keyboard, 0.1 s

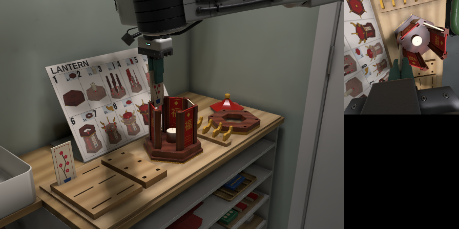R -47 300 1018, 3 100 3, 75 0 -67, 6. Base. Camera 527, 0 38 93, 100 1 0

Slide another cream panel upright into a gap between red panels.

> f11 x6
